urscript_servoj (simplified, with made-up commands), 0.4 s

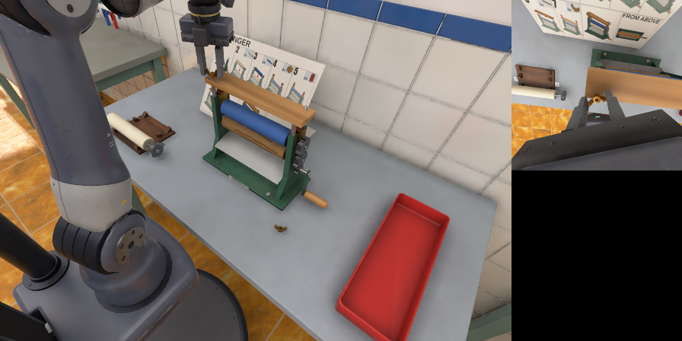R joints -18 19 70 0 90 -7, 470 134 293, 1 0 -100, 42 -91 0, 33. Torso joints 393. Camera 42 -352 607, 54 43 -73, 63 -77 2
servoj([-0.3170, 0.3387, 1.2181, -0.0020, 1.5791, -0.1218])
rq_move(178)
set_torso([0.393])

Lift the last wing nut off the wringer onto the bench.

servoj([-0.3327, 0.3196, 1.1689, -0.0021, 1.6462, -0.1045])
rq_move(255)
